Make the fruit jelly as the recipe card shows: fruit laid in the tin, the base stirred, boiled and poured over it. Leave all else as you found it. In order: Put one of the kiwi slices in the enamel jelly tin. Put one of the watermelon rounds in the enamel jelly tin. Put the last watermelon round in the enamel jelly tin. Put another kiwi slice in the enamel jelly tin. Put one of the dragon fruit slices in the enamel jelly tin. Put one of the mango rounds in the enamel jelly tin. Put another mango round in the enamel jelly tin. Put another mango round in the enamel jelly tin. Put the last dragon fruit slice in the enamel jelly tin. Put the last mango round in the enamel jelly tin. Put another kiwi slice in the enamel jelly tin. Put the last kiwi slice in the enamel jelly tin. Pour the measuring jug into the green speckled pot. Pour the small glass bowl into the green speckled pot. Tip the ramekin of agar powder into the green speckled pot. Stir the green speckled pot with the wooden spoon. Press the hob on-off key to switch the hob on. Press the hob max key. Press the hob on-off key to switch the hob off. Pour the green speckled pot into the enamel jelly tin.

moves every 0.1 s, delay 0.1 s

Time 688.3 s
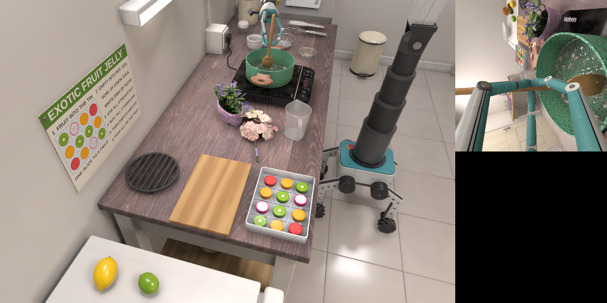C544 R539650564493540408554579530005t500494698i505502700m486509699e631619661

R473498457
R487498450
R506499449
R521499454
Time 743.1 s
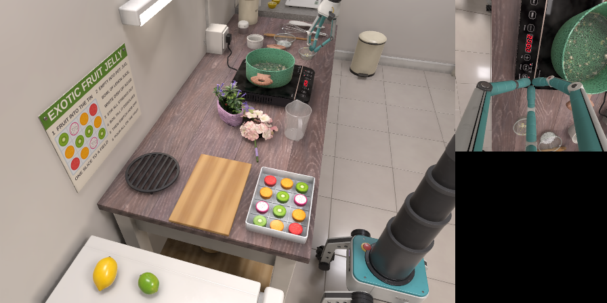C544 R592656567484599505424484563004t500492700i507505700m493504699e695578556

hold
hold
hold
hold
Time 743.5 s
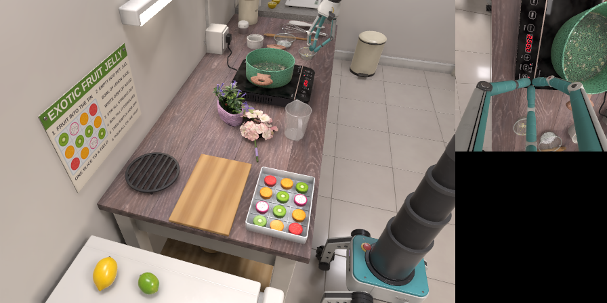C544 R592656567484599505424484563004t500492700i507505700m493504699e695578556

hold
hold
hold
hold
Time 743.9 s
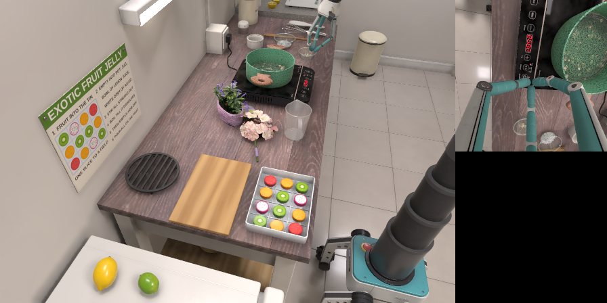C544 R592656567484599505424484563004t500492700i507505700m493504699e695578556

hold
hold
hold
hold
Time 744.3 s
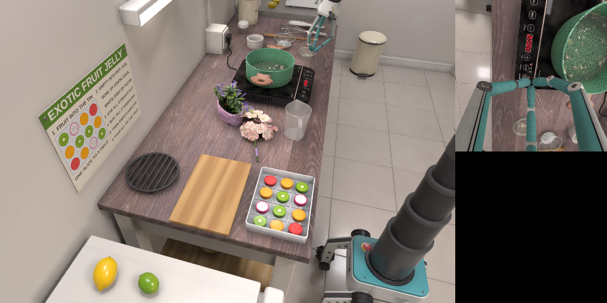C544 R592656567484599505424484563004t500492700i507505700m493504699e695578556

hold
hold
hold
hold
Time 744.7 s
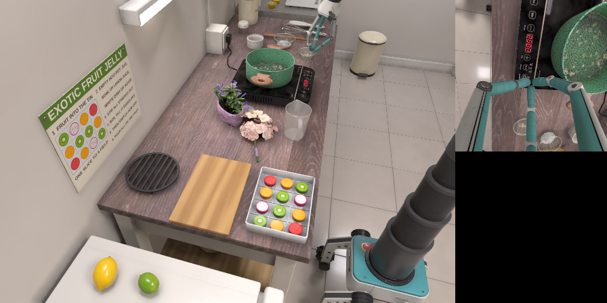C544 R592656567484599505424484563004t500492700i507505700m493504699e695578556

hold
hold
hold
hold
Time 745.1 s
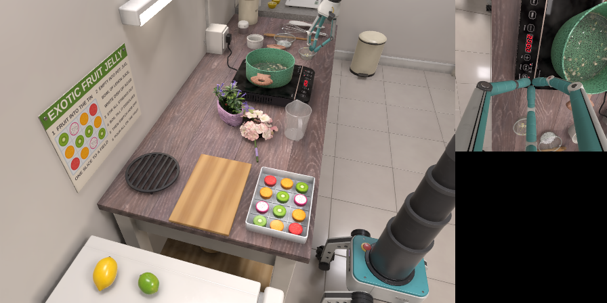C544 R592656567484599505424484563004t500492700i507505700m493504699e695578556

hold
hold
hold
hold
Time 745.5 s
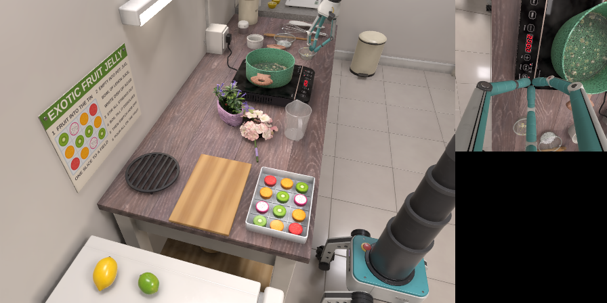C544 R592656567484599505424484563004t500492700i507505700m493504699e695578556

hold
hold
hold
hold
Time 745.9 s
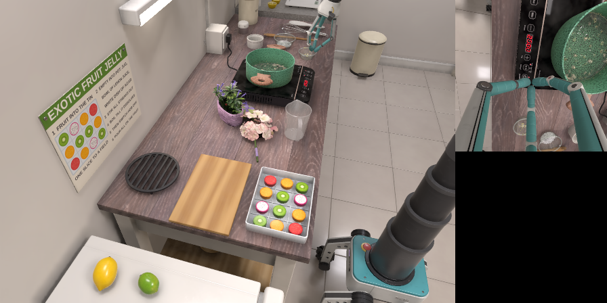C544 R592656567484599505424484563004t500492700i507505700m493504699e695578556

hold
hold
hold
hold
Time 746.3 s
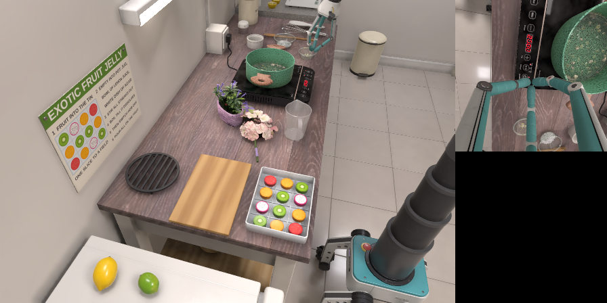C544 R592656567484599505424484563004t500492700i507505700m493504699e695578556

hold
hold
hold
hold
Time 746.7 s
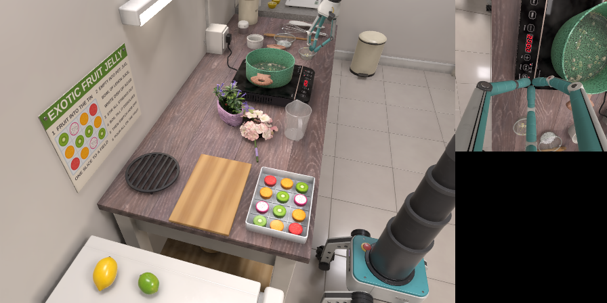C544 R592656567484599505424484563004t500492700i507505700m493504699e695578556

hold
hold
hold
hold
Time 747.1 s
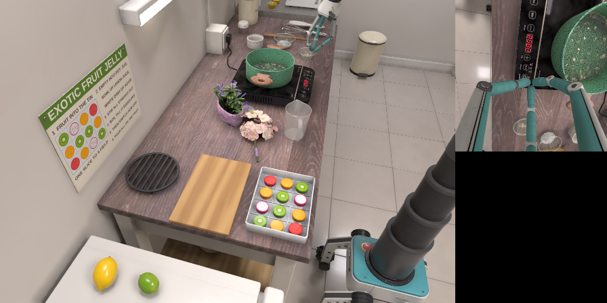C544 R592656567484599505424484563004t500492700i507505700m493504699e695578556

hold
hold
hold
hold
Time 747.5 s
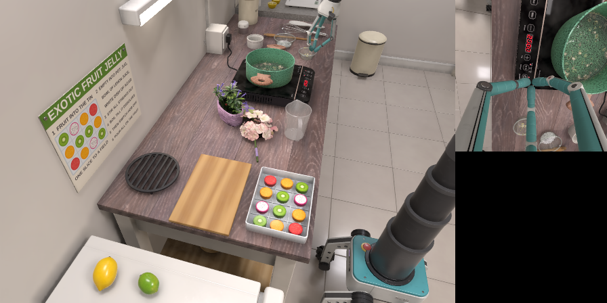C544 R592656567484599505424484563004t500492700i507505700m493504699e695578556

hold
hold
hold
hold
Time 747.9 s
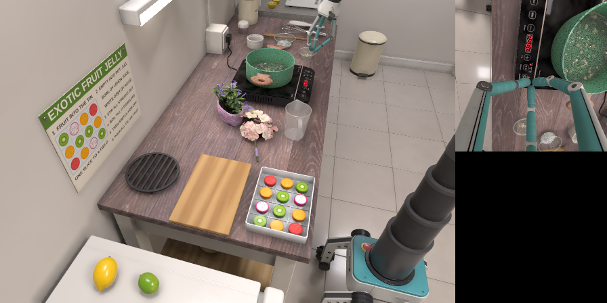C544 R592656567484599505424484563004t500492700i507505700m493504699e695578556

hold
hold
hold
hold
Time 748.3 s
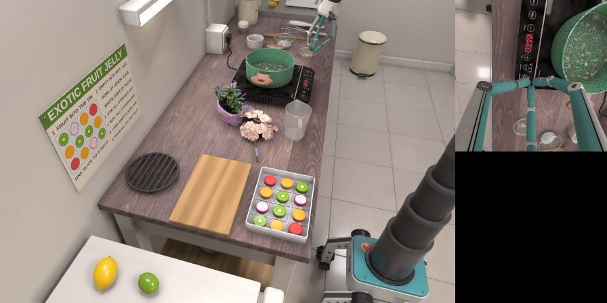C544 R592656567484599505424484563004t500492700i507505700m493504699e695578556

hold
hold
hold
hold
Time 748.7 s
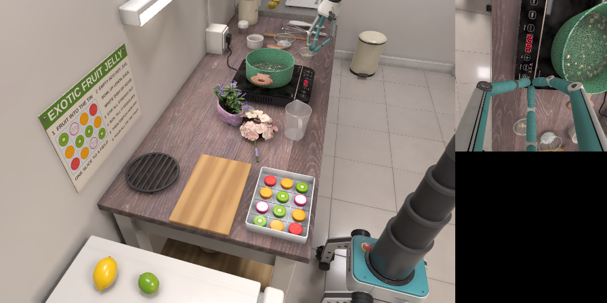C544 R592656567484599505424484563004t500492700i507505700m493504699e695578556

hold
hold
hold
hold
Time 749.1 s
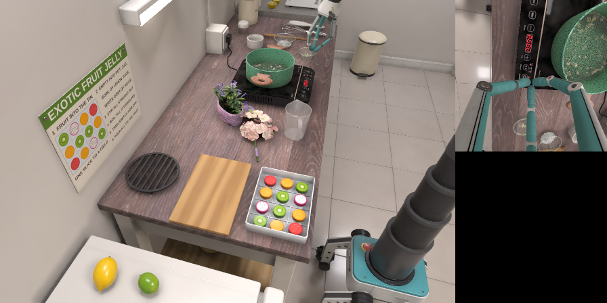C544 R592656567484599505424484563004t500492700i507505700m493504699e695578556

hold
hold
hold
hold
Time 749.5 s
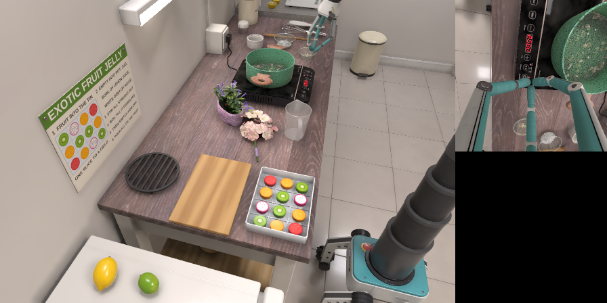C544 R592656567484599505424484563004t500492700i507505700m493504699e695578556

hold
hold
hold
hold
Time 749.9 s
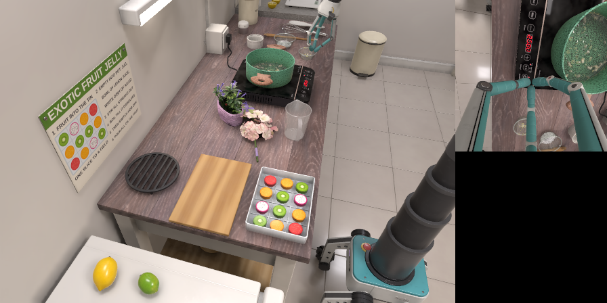C544 R592656567484599505424484563004t500492700i507505700m493504699e695578556

hold
hold
hold
hold
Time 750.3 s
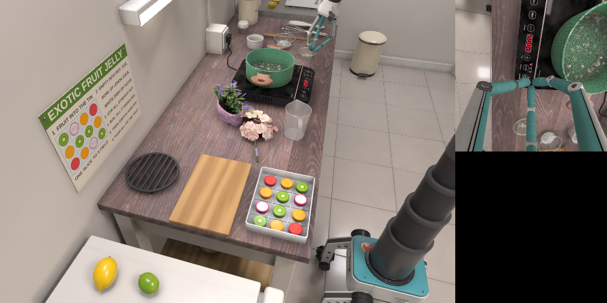C544 R592656567484599505424484563004t500492700i507505700m493504699e695578556

hold
hold
hold
hold
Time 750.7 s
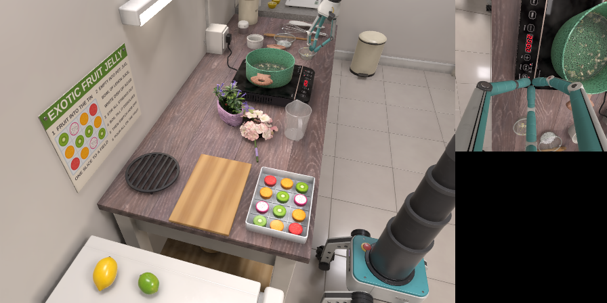C544 R592656567484599505424484563004t500492700i507505700m493504699e695578556

hold
hold
hold
hold
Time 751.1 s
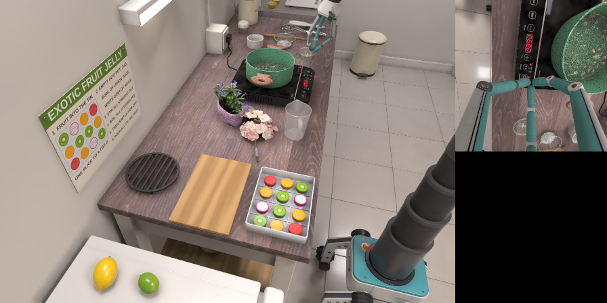C544 R592656567484599505424484563004t500492700i507505700m493504699e695578556

hold
hold
hold
hold
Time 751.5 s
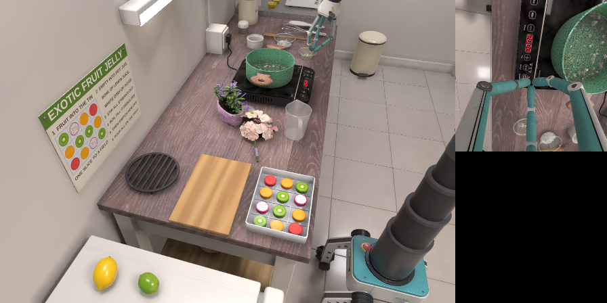C544 R592656567484599505424484563004t500492700i507505700m493504699e695578556

hold
hold
hold
hold
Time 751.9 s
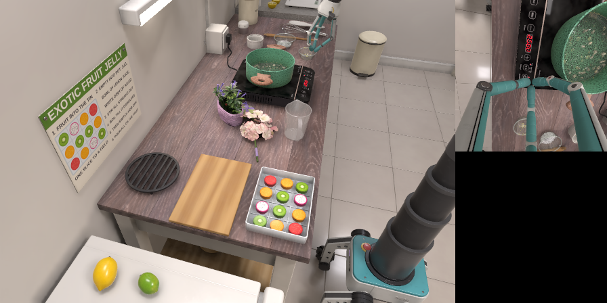C544 R592656567484599505424484563004t500492700i507505700m493504699e695578556

hold
hold
hold
hold
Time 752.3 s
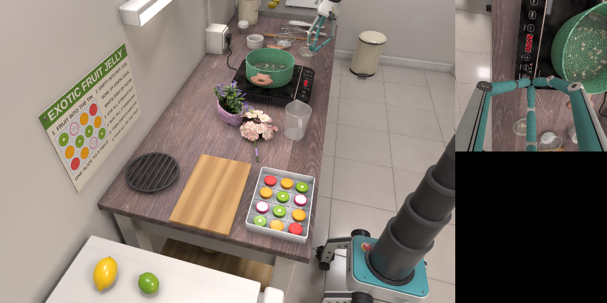C544 R592656567484599505424484563004t500492700i507505700m493504699e695578556

hold
hold
hold
hold
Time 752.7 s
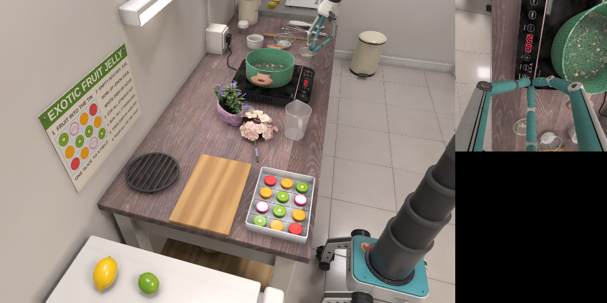C544 R592656567484599505424484563004t500492700i507505700m493504699e695578556

hold
hold
hold
hold
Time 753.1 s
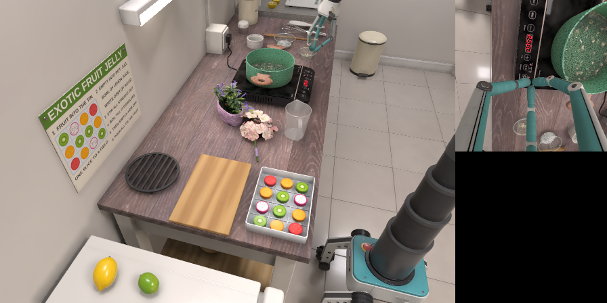C544 R592656567484599505424484563004t500492700i507505700m493504699e695578556

hold
hold
hold
hold
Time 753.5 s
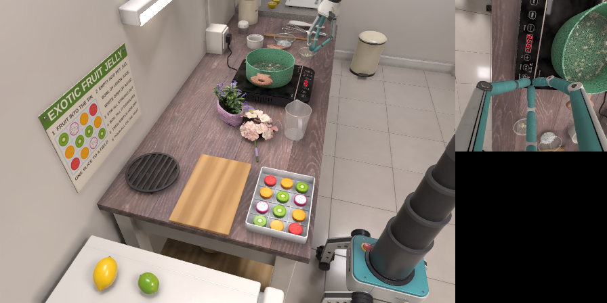C544 R592656567484599505424484563004t500492700i507505700m493504699e695578556

hold
hold
hold
hold
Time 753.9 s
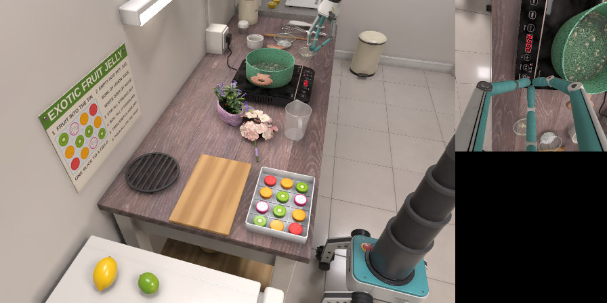C544 R592656567484599505424484563004t500492700i507505700m493504699e695578556

hold
hold
hold
hold
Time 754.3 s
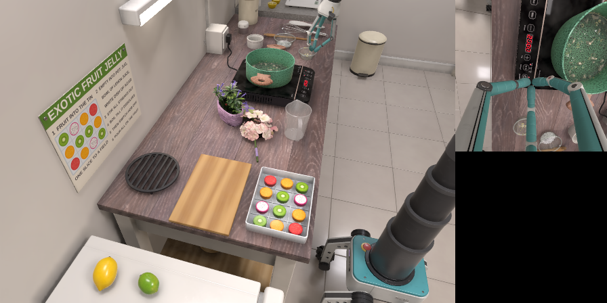C544 R592656567484599505424484563004t500492700i507505700m493504699e695578556

hold
hold
hold
hold
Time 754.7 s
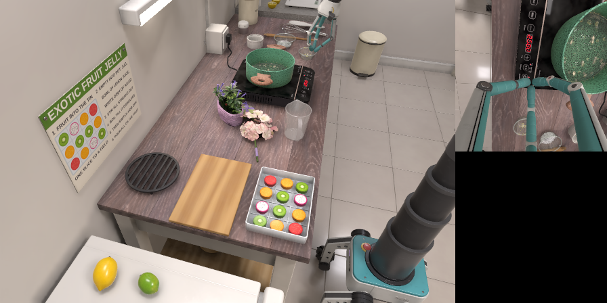C544 R592656567484599505424484563004t500492700i507505700m493504699e695578556

hold
hold
hold
hold
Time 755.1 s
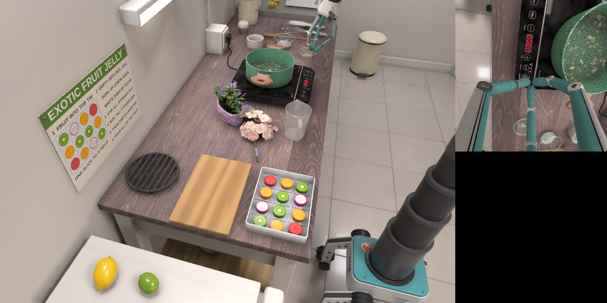C544 R592656567484599505424484563004t500492700i507505700m493504699e695578556

hold
hold
hold
hold
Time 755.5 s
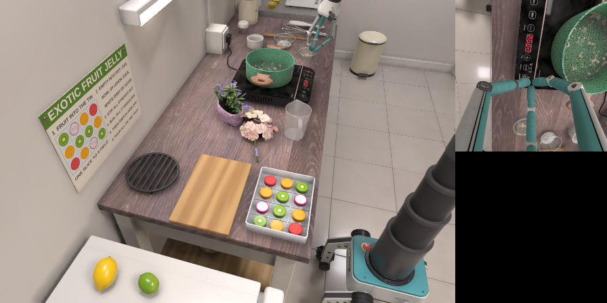C544 R592656567484599505424484563004t500492700i507505700m493504699e695578556

hold
hold
hold
hold
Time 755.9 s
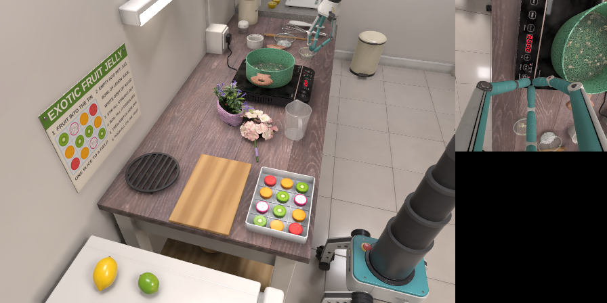C544 R592656567484599505424484563004t500492700i507505700m493504699e695578556

hold
hold
hold
hold
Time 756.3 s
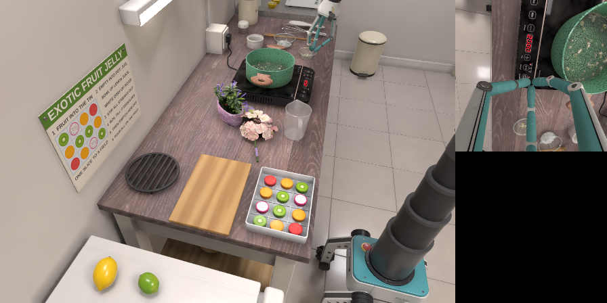C544 R592656567484599505424484563004t500492700i507505700m493504699e695578556

hold
hold
hold
hold
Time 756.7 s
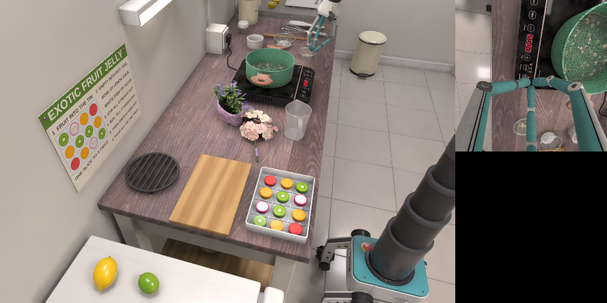C544 R592656567484599505424484563004t500492700i507505700m493504699e695578556

hold
hold
hold
hold
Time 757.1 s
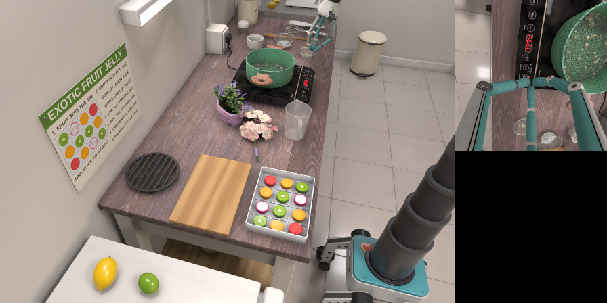C544 R592656567484599505424484563004t500492700i507505700m493504699e695578556

hold
hold
hold
hold
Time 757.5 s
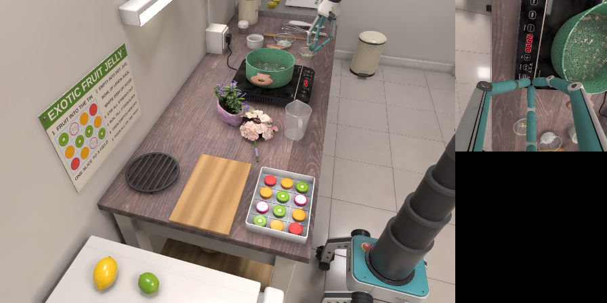C544 R592656567484599505424484563004t500492700i507505700m493504699e695578556

hold
hold
hold
hold
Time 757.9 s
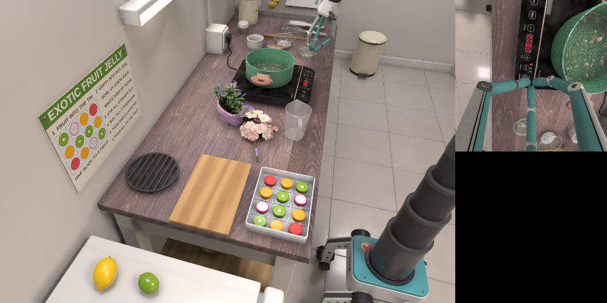C544 R592656567484599505424484563004t500492700i507505700m493504699e695578556

hold
hold
hold
hold
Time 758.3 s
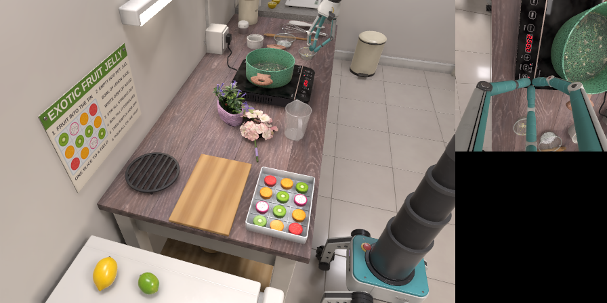C544 R592656567484599505424484563004t500492700i507505700m493504699e695578556

hold
hold
hold
hold
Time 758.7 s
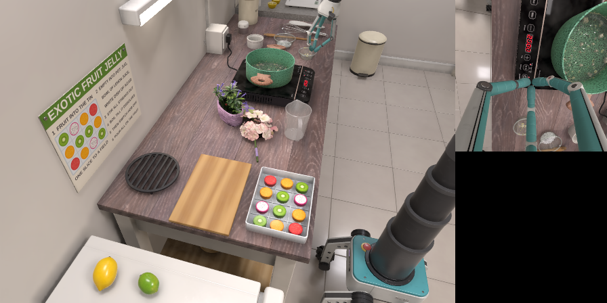C544 R592656567484599505424484563004t500492700i507505700m493504699e695578556

hold
hold
hold
hold
